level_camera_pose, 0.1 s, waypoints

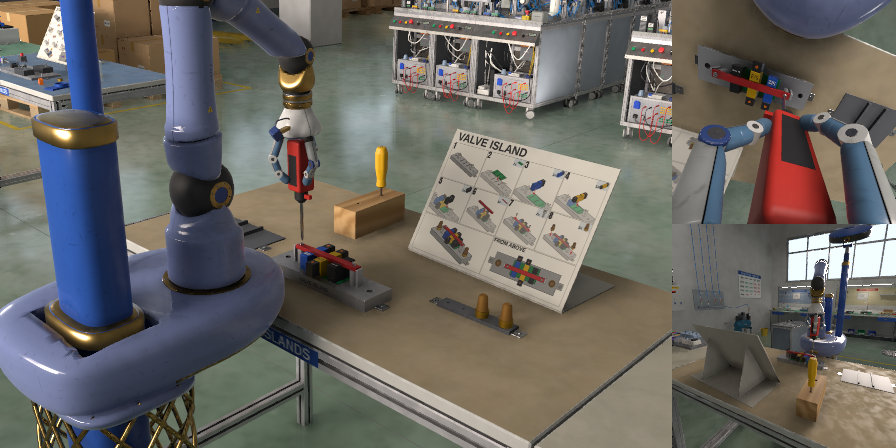R -72 496 1567, 2 100 3, -55 -1 84, 39, tips 0 -24 145, 26 13 146, -26 15 146. Base. Camera 716, 0 36 93, 100 0 0
R482624642502600503445499584039t500500500i500500500m500500500 B500500500

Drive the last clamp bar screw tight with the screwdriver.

R482622642502600502446499584024t500522488i468483481m534481480
